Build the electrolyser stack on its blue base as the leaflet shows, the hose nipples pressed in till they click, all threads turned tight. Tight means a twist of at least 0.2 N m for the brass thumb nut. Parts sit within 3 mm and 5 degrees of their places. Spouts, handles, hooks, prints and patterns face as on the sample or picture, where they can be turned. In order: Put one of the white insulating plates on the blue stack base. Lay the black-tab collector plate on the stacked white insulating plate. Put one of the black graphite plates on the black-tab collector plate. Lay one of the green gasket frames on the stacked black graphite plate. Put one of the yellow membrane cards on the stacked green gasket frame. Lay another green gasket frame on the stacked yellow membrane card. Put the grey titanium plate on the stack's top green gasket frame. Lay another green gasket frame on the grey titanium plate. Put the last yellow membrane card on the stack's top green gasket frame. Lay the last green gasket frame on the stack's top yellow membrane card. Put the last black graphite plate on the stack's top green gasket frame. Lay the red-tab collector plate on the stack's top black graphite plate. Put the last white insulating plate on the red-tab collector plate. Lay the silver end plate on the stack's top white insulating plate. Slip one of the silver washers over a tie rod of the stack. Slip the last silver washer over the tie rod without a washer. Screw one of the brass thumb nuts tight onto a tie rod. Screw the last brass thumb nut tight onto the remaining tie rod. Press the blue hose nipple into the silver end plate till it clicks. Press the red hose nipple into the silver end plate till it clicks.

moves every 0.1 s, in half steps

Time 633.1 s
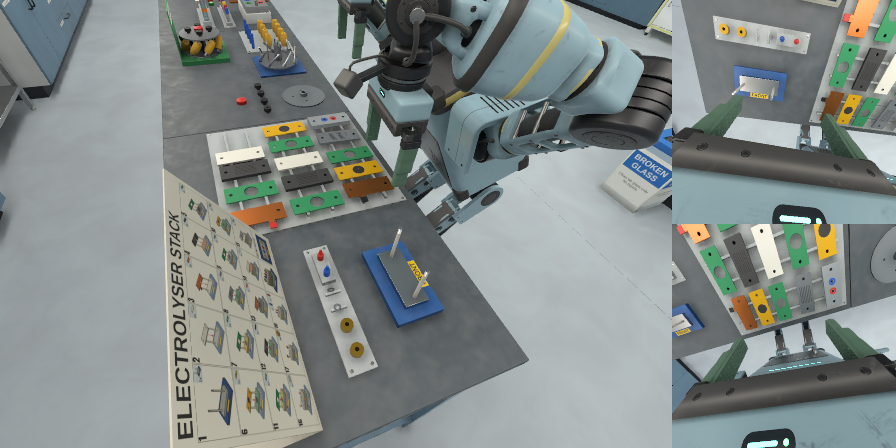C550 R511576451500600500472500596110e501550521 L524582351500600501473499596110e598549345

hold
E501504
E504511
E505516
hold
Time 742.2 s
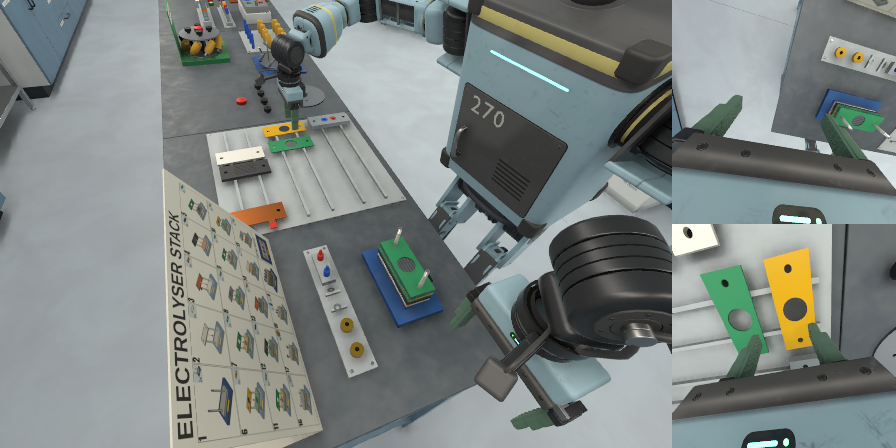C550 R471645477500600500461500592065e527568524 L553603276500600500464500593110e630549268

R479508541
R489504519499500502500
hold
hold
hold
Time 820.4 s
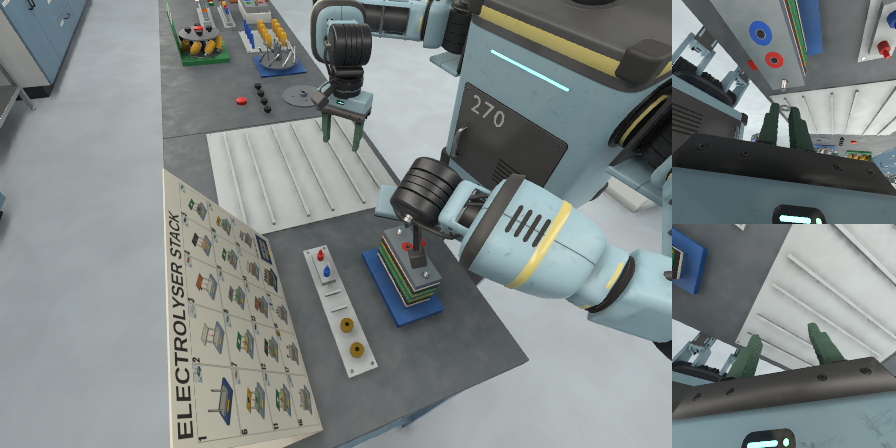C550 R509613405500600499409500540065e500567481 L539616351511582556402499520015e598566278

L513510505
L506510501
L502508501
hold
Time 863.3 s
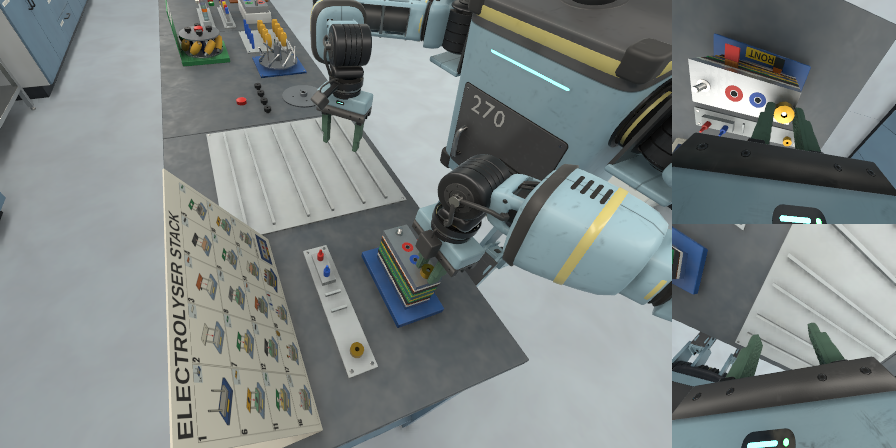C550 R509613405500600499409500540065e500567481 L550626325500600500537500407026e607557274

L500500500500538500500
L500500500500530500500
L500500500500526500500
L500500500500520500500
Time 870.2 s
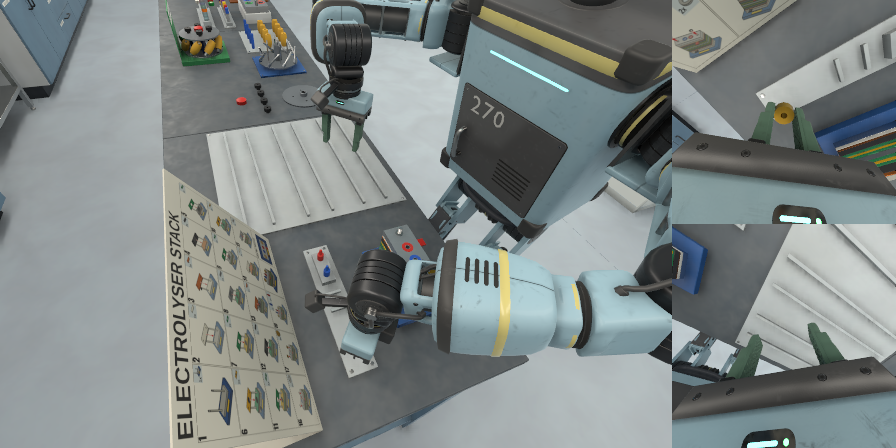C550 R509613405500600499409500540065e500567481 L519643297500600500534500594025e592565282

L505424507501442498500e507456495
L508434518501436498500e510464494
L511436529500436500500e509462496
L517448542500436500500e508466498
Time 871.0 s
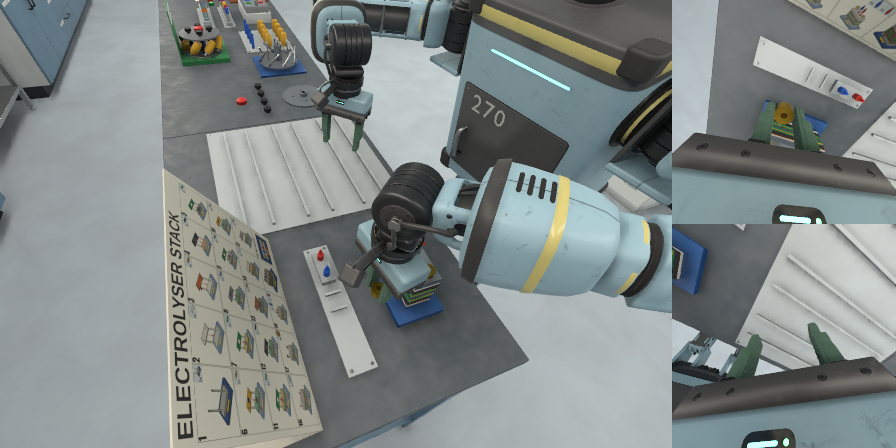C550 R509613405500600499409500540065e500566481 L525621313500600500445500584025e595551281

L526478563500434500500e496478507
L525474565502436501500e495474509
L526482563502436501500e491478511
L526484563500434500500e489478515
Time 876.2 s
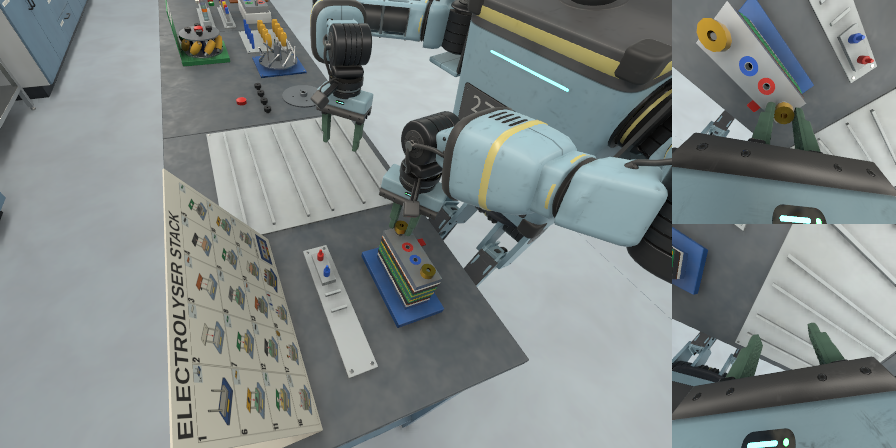C550 R509613405500600499409500540065e500566481 L540625350500600501420500560025e585547290

L498500499500608500500e501504498
L498500499500608500500
L498500499500608500500
L498500499500608500500e498506499
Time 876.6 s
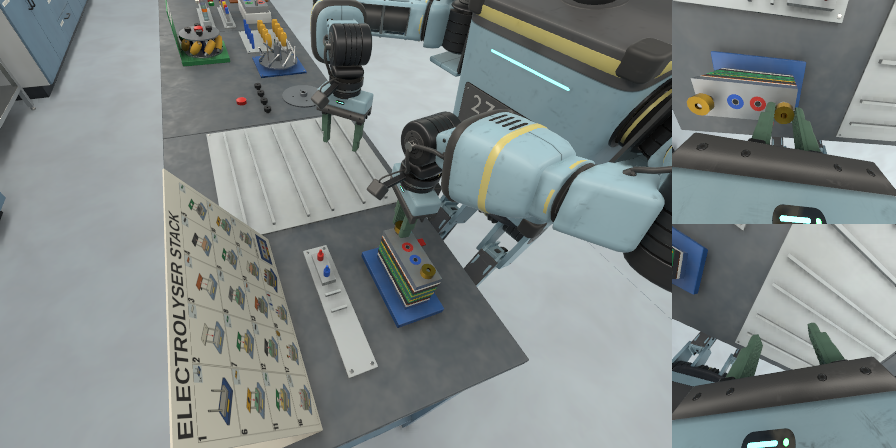C550 R509613405500600499409500540065e500566481 L540625350500600501487499599025e585549290

L498500499497608501500
L498500499497608501500
L498500499500608500500e500506500
L498500499500608500500
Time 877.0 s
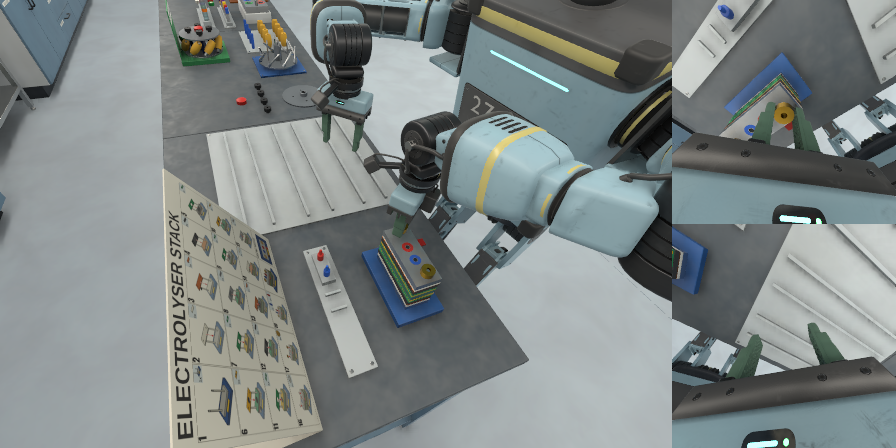C550 R509613405500600499409500540065e500567481 L540625350500600501562499578025e585550289

L498500499499608502500
L498500499500608500500e500504500
L498500499498608499500
L498500499499608502500
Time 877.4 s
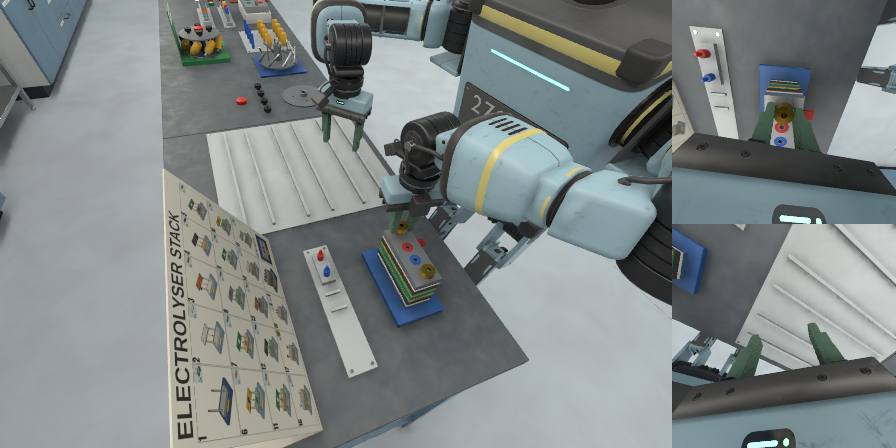C550 R509613405500600499409500540065e500566481 L540625350501600501599499511025e585552289

L498500499499610502500e498502499
L498500499500610500500
L498500499500608500500
L498500499499608502500e502500501
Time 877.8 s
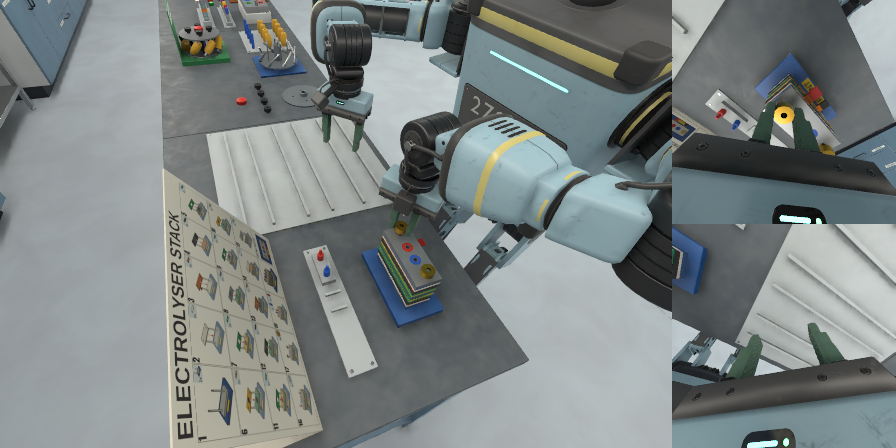C550 R510613405500600499409500540065e499567481 L540625350501600501577500436025e585553289

L498502499499608502500
L498502499499608502500
L498502499500608500500e498502499
L498502499500608500500
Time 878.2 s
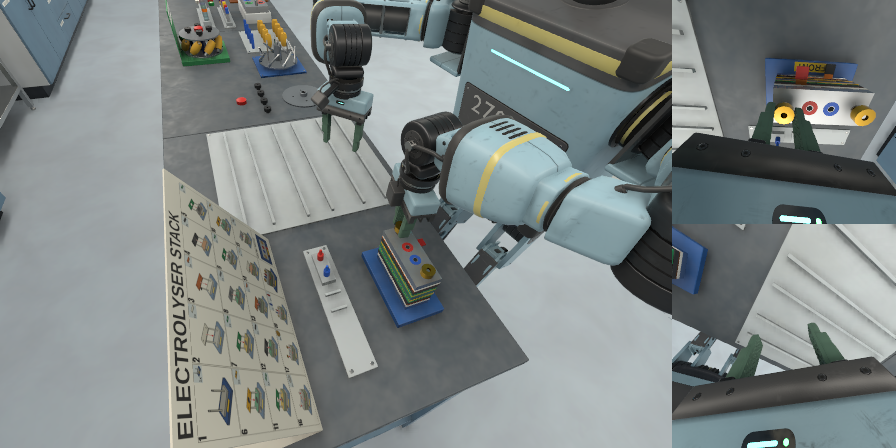C550 R510613405500600499409500540065e500567481 L540625350500600501508501400025e585553289

L498502499499602502500
L498502499499594502500
L498502499499568502510e501498503
L498502499499532502509
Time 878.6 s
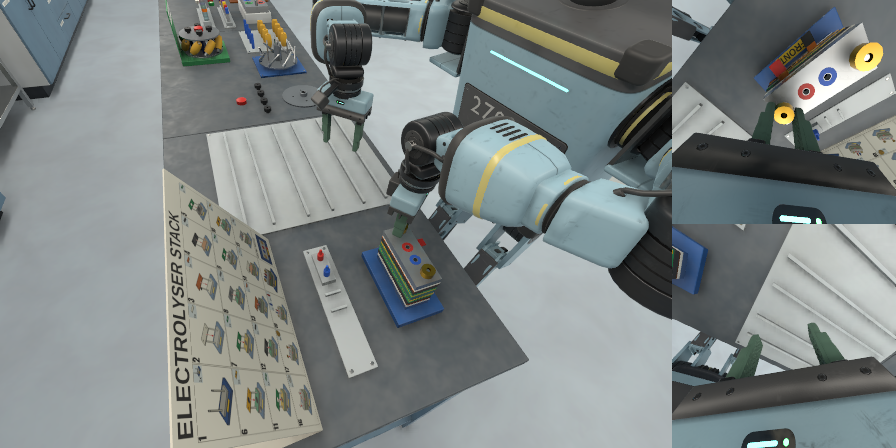C550 R510613405500600499409500540065e500567481 L540625350500600501446500416029e585554289

hold
hold
L502498501500482500500
L500498500500450500500
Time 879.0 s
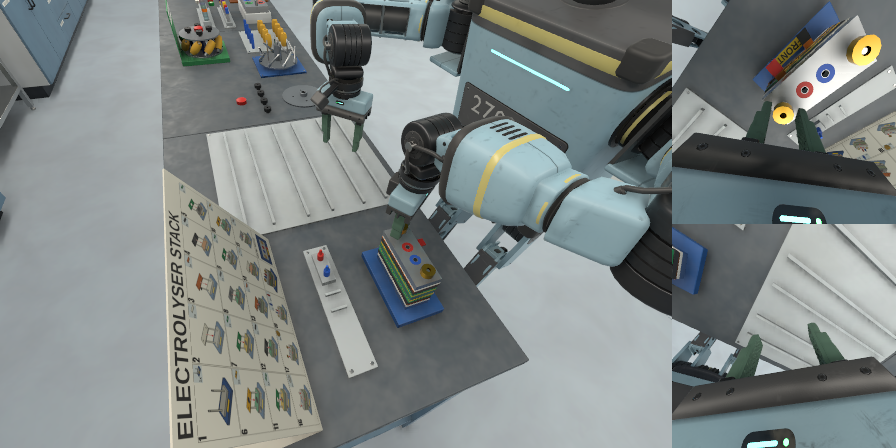C550 R509613405500600499409500540065e500567481 L540625350499600500447500416034e585554289

L500500500500420500500
L500502500500402500500e499494502
L500500500500394500500
L500498500500390500500
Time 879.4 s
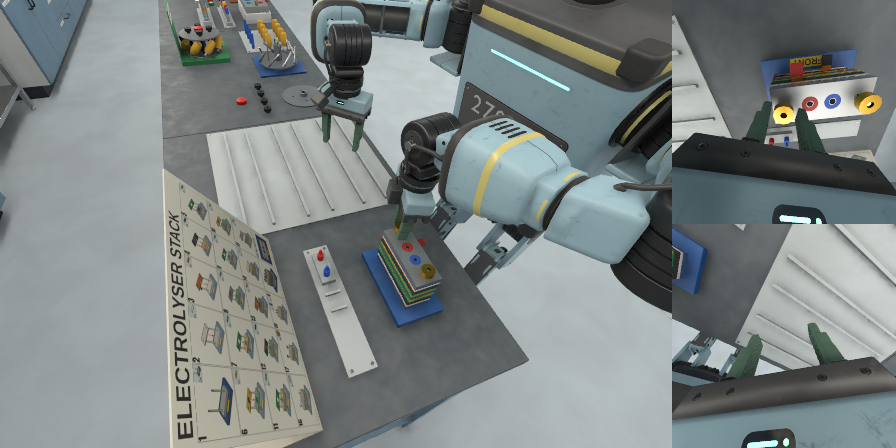C550 R509613405500600499409500540065e500566481 L540625350500600500511500401034e585553289

L500500500502390501500e500496500
L500500500502392501500
L500500500500392500500
L500500500500390500500e499494502
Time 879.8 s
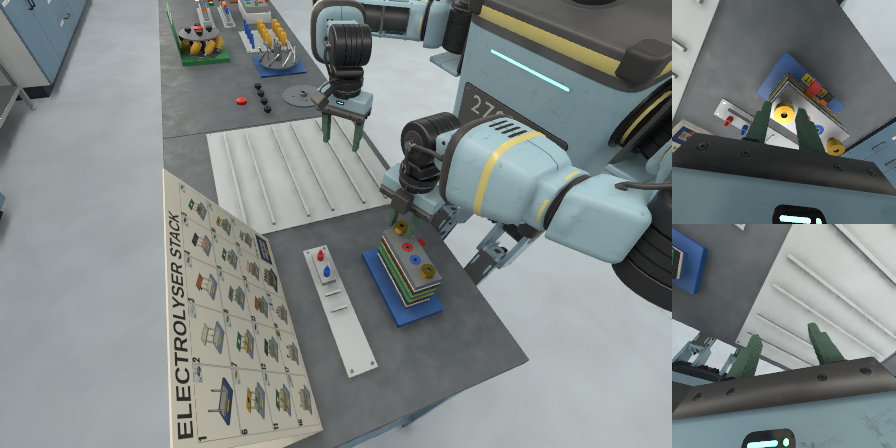C550 R509613405500600499409500540065e500567481 L540625350500600500579500439034e585553289

L500500500500390500500
L500500500502392501500
L502500501502392501500e500494500
L500500500500390500500
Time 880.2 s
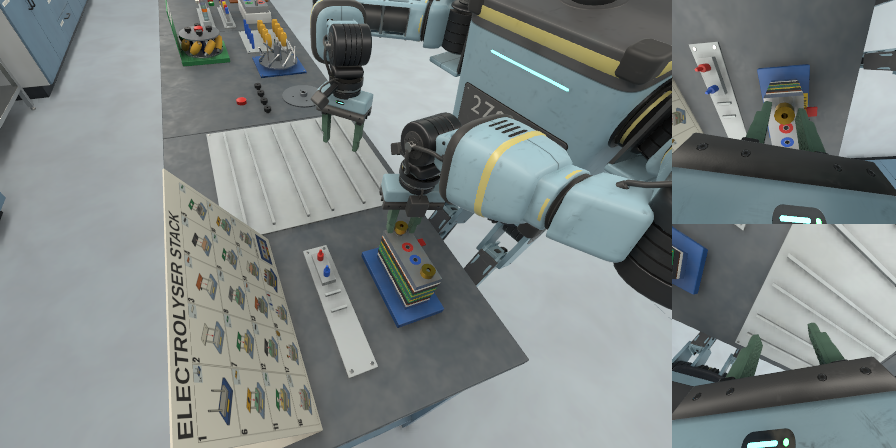C550 R509613405500600499409500540065e500567481 L540625350500600501599500514034e585552289

L500500500500390500500
L500500500500392500500e501492503
L500500500500392500500
L500498500502390501500
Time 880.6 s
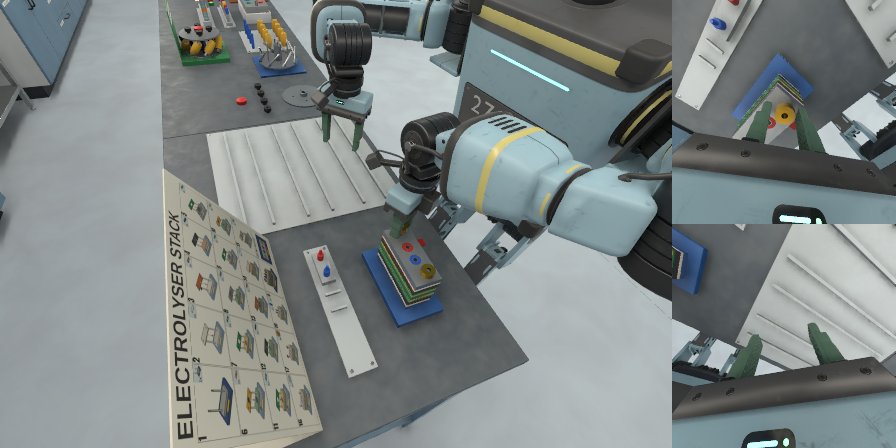C550 R509613405500600499409500540065e500566481 L540625350500600500558500581034e585550290

L502502501502390501500e500494500
L500500500500392500500
L500500500500392500500
L500500500502392501500e501490503
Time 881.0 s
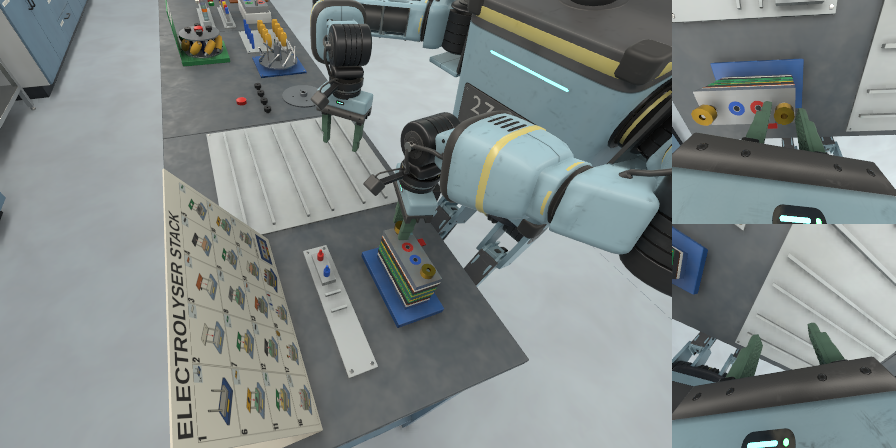C550 R509613405500600499409500540065e500567481 L540625350500600500482500598034e585550290

L500500500502390501500
L499498502500390500500
L500500500500392500500e498494503
L500500500502392501500
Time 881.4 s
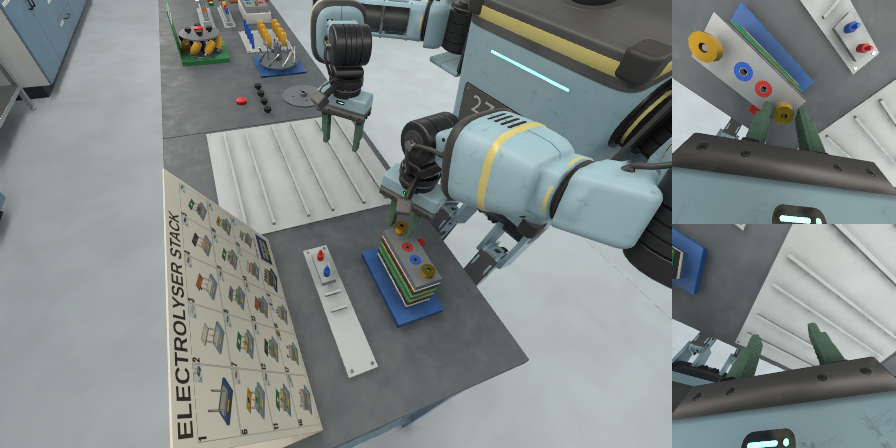C550 R509613405500600499409500540065e500567481 L540625350500600500417500555034e584548290

L500500500502396501500e501490503
L500500500500406500500
L500500500500432500500
L500502500500468500500
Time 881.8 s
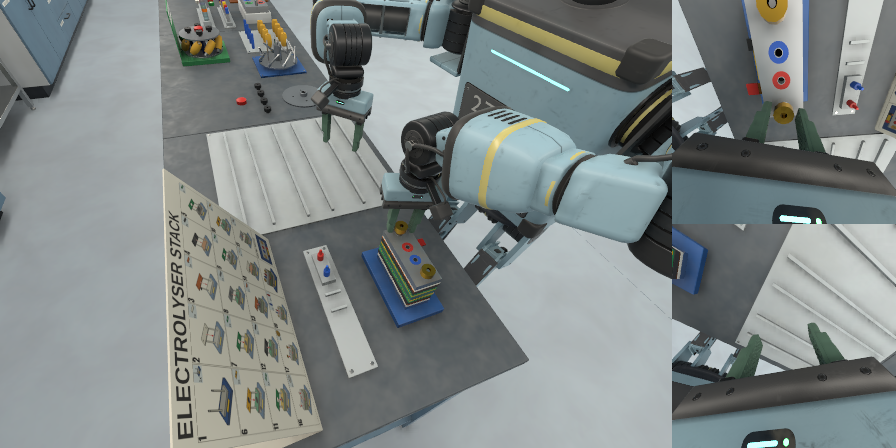C550 R509613405500600499409500540065e500567481 L540625350500600500400500492034e584546291

L500500500500492500500
hold
hold
hold
L500498500500500500485
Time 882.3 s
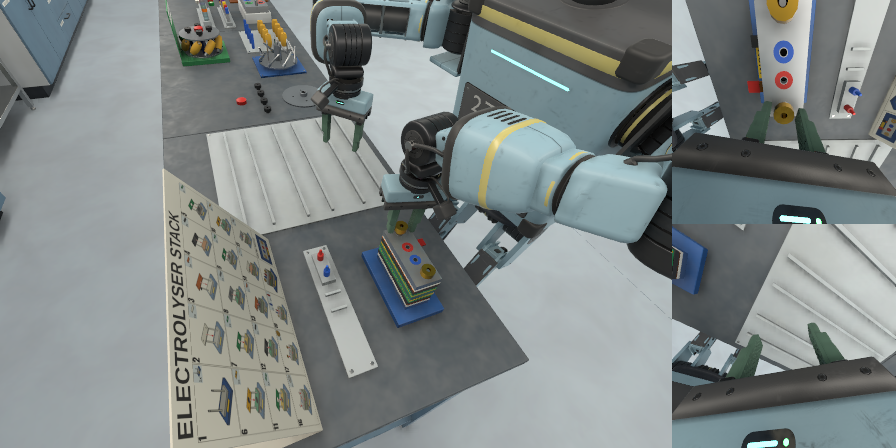C550 R509613405500600499409500540065e500567481 L540625350500600500401500489034e584546291

hold
hold
hold
L498500499500506500500
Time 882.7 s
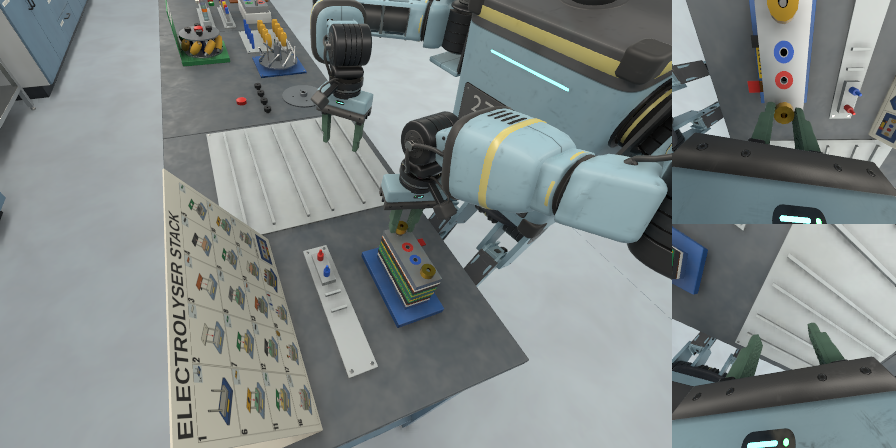C550 R509613405500600499409500540065e500567481 L540625350500600500401500489026e584546291

L498500499500534500493
L498500499500566500504e501502498
L498500499500592500500
L498500499500604500500
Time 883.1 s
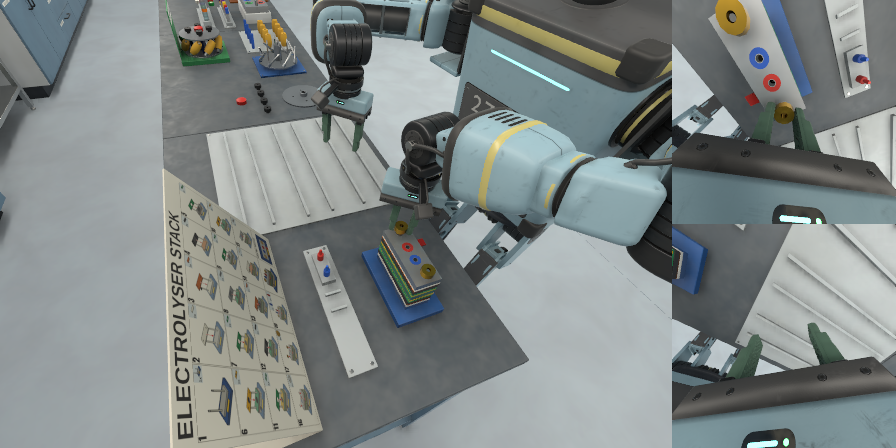C550 R510613405500600499409500540065e500567481 L540625350500600500408500540026e585547291

L498500499500608500500e501506498
L498500499500610500500
L498500499500610500500
L498500499500610500500e498506499
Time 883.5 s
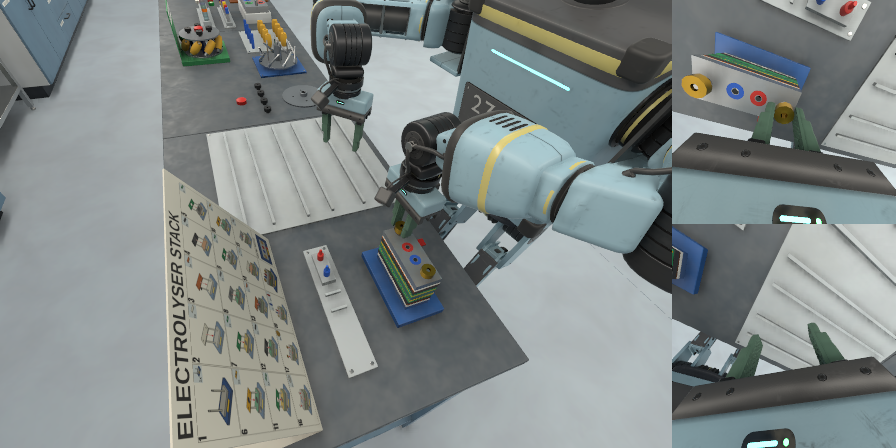C550 R509613405500600499409500540065e500566481 L540625350500600501465499594026e585549290

L498500499498608499500
L498500499497608501500
L498500499500610500500e500504500
L498500499500610500500
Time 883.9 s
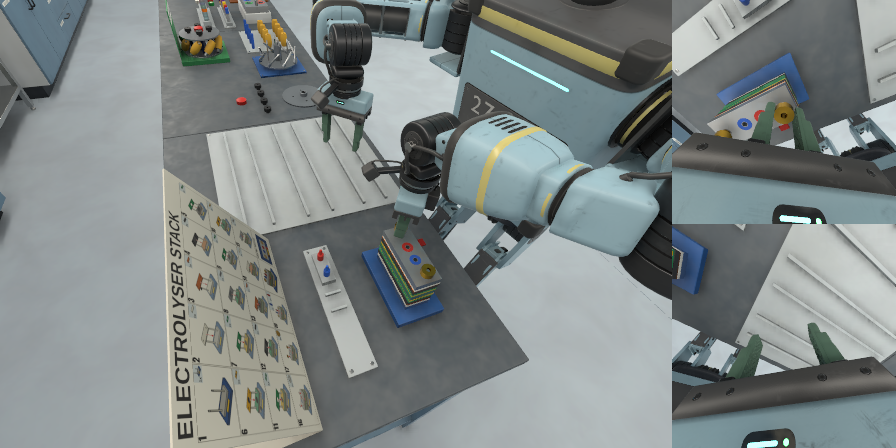C550 R509613405500600499409500540065e500567481 L540625350500600501543499590026e585550290

L498500499500610500500
L498500499499608502500e500504500
L498500499499608502500
L498500499500610500500
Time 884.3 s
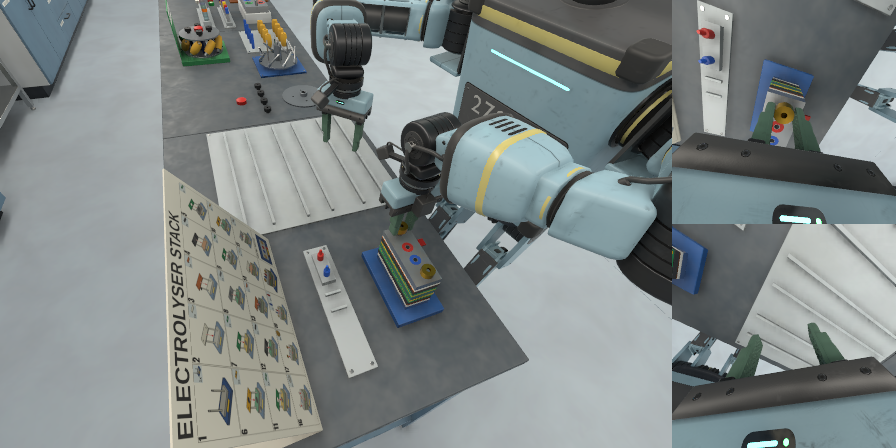C550 R509613405500600499409500540065e500566481 L540625350500600501595500532026e585551289

L498500499498610499500e497502501
L498500499497608501500
L498500499500608500500
L498500499500610500500e501502498
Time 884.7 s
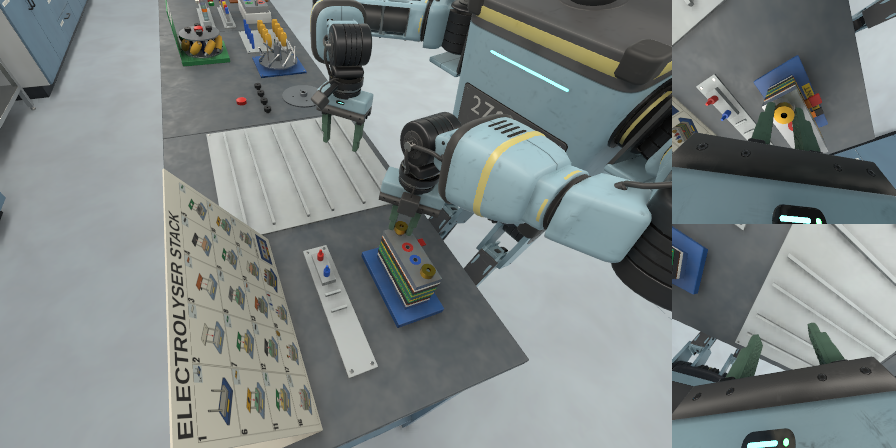C550 R509613405500600499409500540065e500567481 L540625350500600500589500454026e585553289

L498500499500610500500
L498500499499610502500
L498500499499608502500e500502500
L498500499500608500500
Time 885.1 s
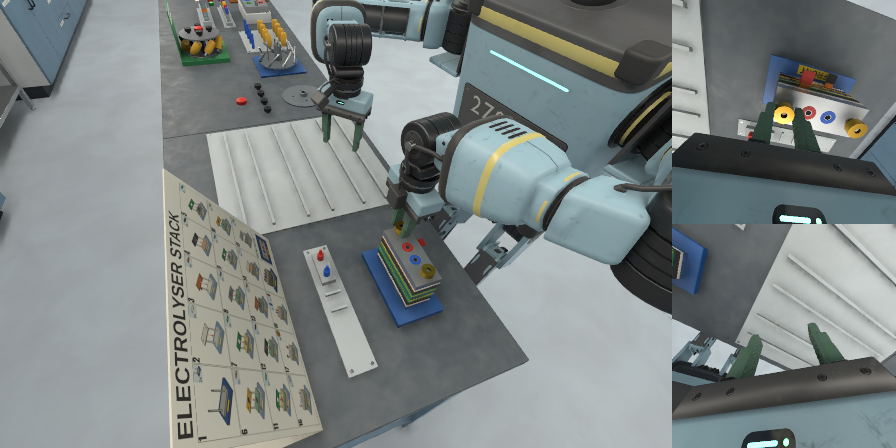C550 R510613405500600499409500540065e500567481 L540625350500600500528500404026e585554289

L498500499500610500500
L498500499498608499500e500500500
L498500499499598502500
L498500499499584502510
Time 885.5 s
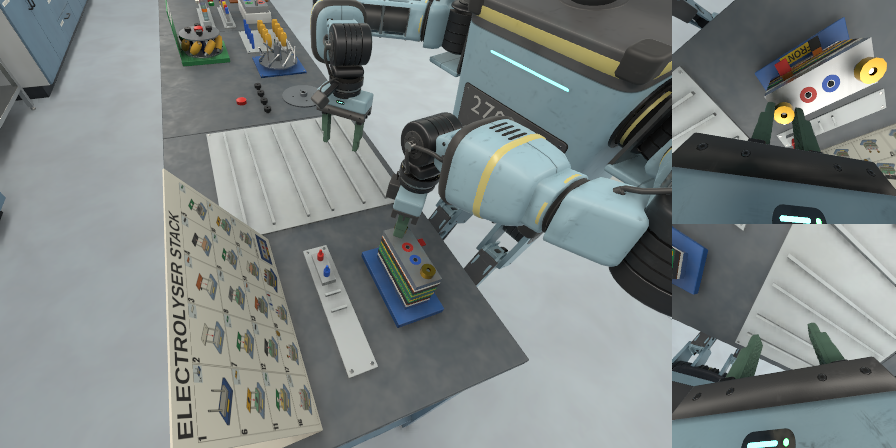C550 R509613405500600499409500540065e500567481 L540625350499600500455500411028e585554289

L498500499500552500508
hold
L502500501
L502500501500494500500
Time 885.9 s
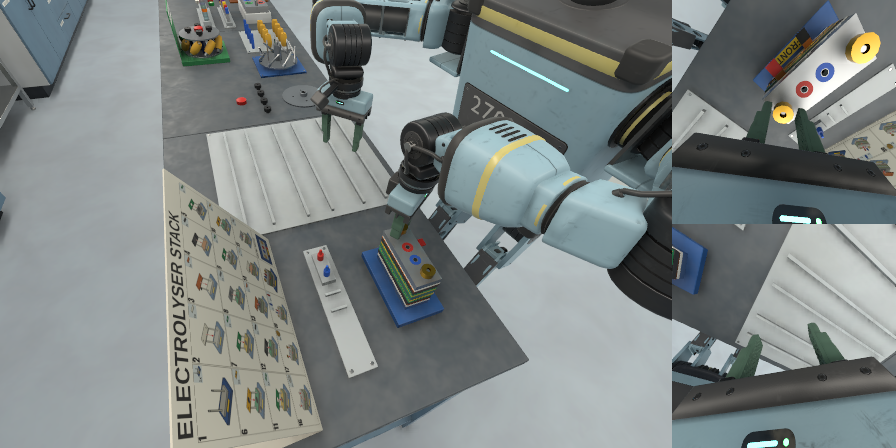C550 R509613405500600499409500540065e500567481 L540625350500600501442500418034e585555288

L502500501500466500500e499492502
L500500500500432500500
L500500500500408500500
L500500500500398500500e499496502
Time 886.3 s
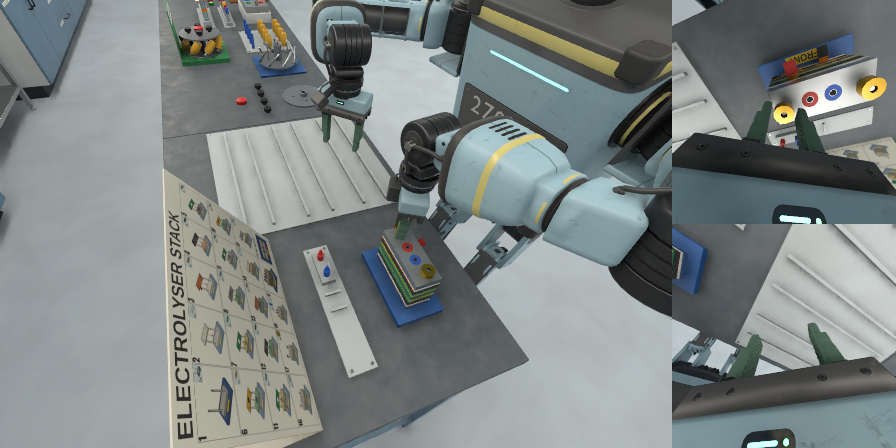C550 R509613405500600499409500540065e500567481 L540625350500600500491500400034e585554289

L501500498500392500500
L500500500500390500500
L500500500500390500500e499494502
L500500500500392500500
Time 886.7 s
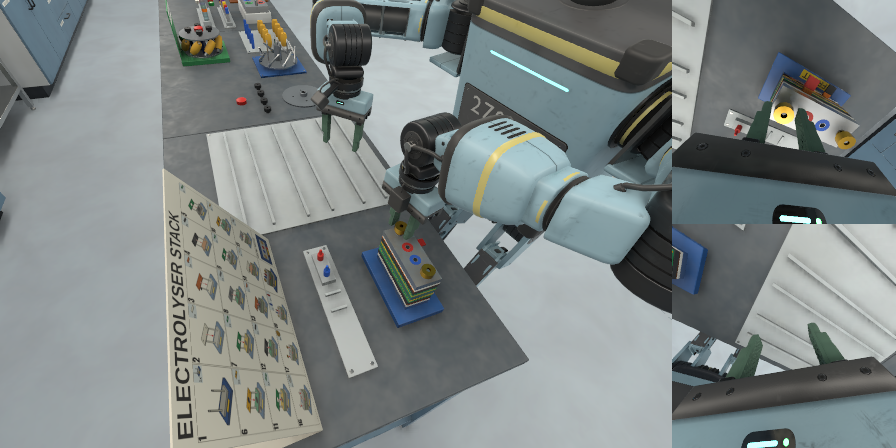C550 R509613405500600499409500540065e500567481 L540625350500600500566500424034e585553289

L500500500500392500500
L500500500500392500500e499494502
L500500500500390500500
L500500500500390500500
